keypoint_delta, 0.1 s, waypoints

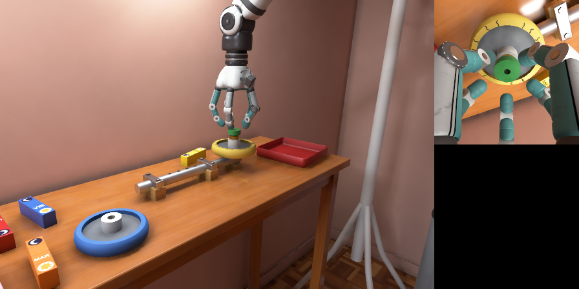R 50 177 798, 0 100 0, -79 0 62, 52, tips 0 -34 147, 32 -10 146, 20 27 147, -20 27 147, -32 -10 146. Camera 311, 0 29 96, 100 -1 0

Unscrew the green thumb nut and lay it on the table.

R500514499489500490511499513i500500500m500500500r500500500l500500500
